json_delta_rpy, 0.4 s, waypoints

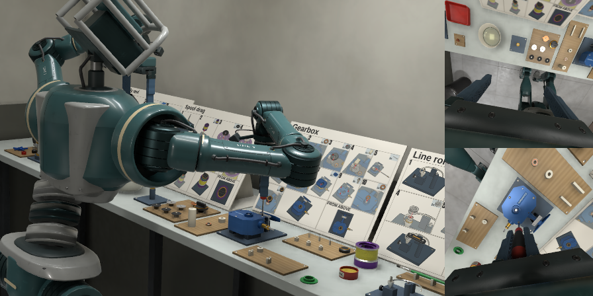R 453 -145 934, 1 0 -100, 63 78 1, 20. L 330 276 1131, 0 0 -100, 0 -100 0, 110. Base. Camera -811 -1435 1416, 64 74 -20, 76 -64 5

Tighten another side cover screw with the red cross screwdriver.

{"right": {"position": {"x": 0.2, "y": -0.4, "z": 3.0}, "rotation": {"roll": 0.0, "pitch": 0.2, "yaw": -16.9}, "grip": 0.00}, "left": {"position": {"x": 0.2, "y": -0.2, "z": 0.1}}}
